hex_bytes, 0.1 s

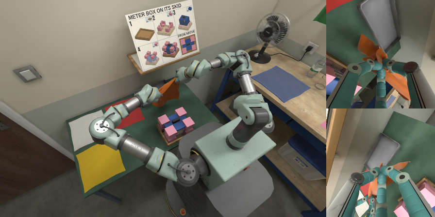R 91 683 741, -32 76 57, 38 65 -66, 0, tips 0 -7 148, 8 2 149, 1 3 143. L -51 763 665, 11 77 63, -51 -50 70, 0, tips 0 12 145, 3 -3 142, -7 -3 143. Base. Camera 993, 0 81 59, 100 0 0

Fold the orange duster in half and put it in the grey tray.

7CE7E27D17DF7F87FCB418008008008008008008008008007F87E482686F78C7CEDF9800800800800800800800800800800800800
